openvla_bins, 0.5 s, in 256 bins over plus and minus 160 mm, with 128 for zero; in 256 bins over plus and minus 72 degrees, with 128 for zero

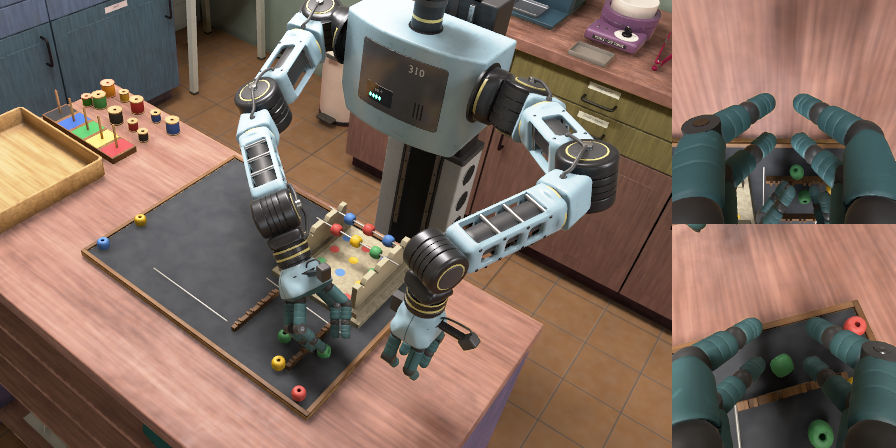R -15 186 1110, 37 92 9, -79 37 -50, 32, tips 19 -24 131, 19 24 131, -19 24 132, -19 -24 132. L 115 212 1049, -8 74 67, -60 50 -62, 12, tips 19 14 131, 19 -14 131, -19 -14 132, -19 14 131. Base. Camera 949, 8 -74 -67

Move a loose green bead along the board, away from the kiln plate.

87 115 140 128 128 128 73 128 128 128 128 128 128 128 128 128 128 128 128 128 128 128 128 128 128 28 128 128 128 128 128 128 128 128 128 128 128 128 128 128 128
